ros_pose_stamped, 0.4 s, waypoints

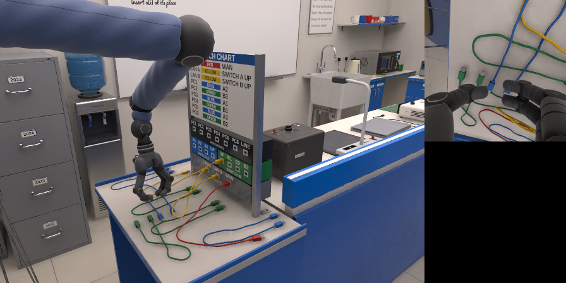R 617 -81 868, 0 -24 -97, 98 21 -5, 24, tips 0 -24 158, 15 23 160, -15 23 161. Base. Camera 182 -1051 1464, 55 76 -34, 80 -59 -2
pose: {position: {x: 0.6168, y: -0.0813, z: 0.8682}, orientation: {x: 0.622, y: 0.774, z: -0.091, w: 0.075}}
gripper: {position: 0.0243}
thumb: {thumb_x: 0.0000, thumb_y: -0.0239, thumb_z: 0.1585}
index: {index_x: 0.0152, index_y: 0.0227, index_z: 0.1601}
middle: {middle_x: -0.0152, middle_y: 0.0232, middle_z: 0.1605}
base: {forward: 0.0000, left: 0.0000, turn_left: 0.000}

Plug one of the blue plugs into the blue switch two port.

pose: {position: {x: 0.6160, y: -0.0810, z: 0.8550}, orientation: {x: 0.641, y: 0.756, z: -0.107, w: 0.072}}
gripper: {position: 0.0244}
thumb: {thumb_x: 0.0000, thumb_y: -0.0242, thumb_z: 0.1586}
index: {index_x: 0.0152, index_y: 0.0236, index_z: 0.1602}
middle: {middle_x: -0.0152, middle_y: 0.0233, middle_z: 0.1605}
base: {forward: -0.0001, left: 0.0000, turn_left: 0.000}
